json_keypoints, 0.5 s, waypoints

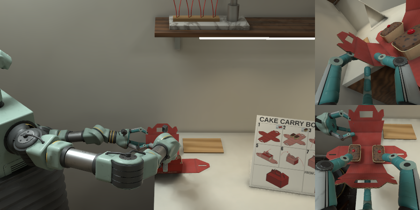R 538 -353 127, 50 52 -69, 39 -85 -36, 80, tips 0 -48 147, 41 24 147, -42 24 147. L 624 -159 58, 68 -72 -14, -73 -67 -11, 38, tips 0 27 146, 25 -14 146, -23 -13 147. Base. Camera -426 -1299 1102, 61 63 -48, 71 -70 0
{"right": {"points": [478.0, -415.9, 209.6, 518.6, -310.6, 145.0, 557.6, -395.4, 108.9], "thumb": [0.0, -48.0, 146.6], "index": [41.4, 23.5, 146.8], "middle": [-42.1, 24.3, 146.5]}, "left": {"points": [542.6, -72.5, 75.4, 602.5, -178.5, 55.2, 645.3, -139.6, 61.7], "thumb": [0.0, 26.6, 146.1], "index": [24.5, -13.6, 146.5], "middle": [-23.0, -13.4, 146.6]}, "base": [0.0, 0.0, 0.000]}

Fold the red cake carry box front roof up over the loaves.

{"right": {"points": [520.3, -371.1, 232.6, 560.6, -267.1, 166.5, 598.8, -351.0, 131.3], "thumb": [0.0, -48.2, 146.6], "index": [41.7, 23.6, 146.9], "middle": [-39.7, 23.0, 146.2]}, "left": {"points": [514.7, -102.6, 97.5, 577.8, -203.0, 62.6, 614.8, -175.0, 99.0], "thumb": [0.0, 26.7, 146.1], "index": [24.6, -12.6, 147.5], "middle": [-22.9, -14.0, 146.7]}, "base": [0.0, -0.1, 0.000]}
